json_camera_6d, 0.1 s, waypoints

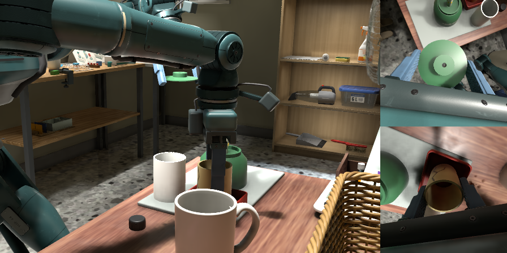R 41 84 705, -2 97 24, 8 24 -97, 57. L -22 -108 941, 22 95 -21, -88 10 -47, 80. Camera 318, 2 -97 -24
{"right": {"position": [0.041, 0.084, 0.705], "rotation": [0.997, -0.002, 0.077, 0.076, 0.242, -0.967], "gripper": 0.057}, "left": {"position": [-0.022, -0.108, 0.941], "rotation": [0.426, -0.287, -0.858, -0.877, 0.102, -0.469], "gripper": 0.080}}

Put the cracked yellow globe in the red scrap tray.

{"right": {"position": [0.041, 0.085, 0.704], "rotation": [0.997, -0.006, 0.083, 0.082, 0.248, -0.965], "gripper": 0.074}, "left": {"position": [-0.022, -0.108, 0.940], "rotation": [0.425, -0.287, -0.859, -0.877, 0.102, -0.469], "gripper": 0.076}}
